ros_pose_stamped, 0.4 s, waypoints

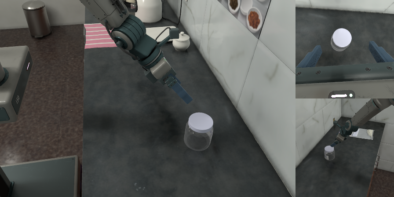R 676 -210 218, 63 -22 -75, -2 -96 26, 110. Camera 476 -760 685, 14 74 -66, 98 -18 1
pose: {position: {x: 0.6762, y: -0.2098, z: 0.2184}, orientation: {x: 0.934, y: 0.034, z: 0.332, w: 0.129}}
gripper: {position: 0.1100}

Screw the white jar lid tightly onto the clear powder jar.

pose: {position: {x: 0.6569, y: -0.2037, z: 0.2277}, orientation: {x: 0.912, y: 0.053, z: 0.378, w: 0.152}}
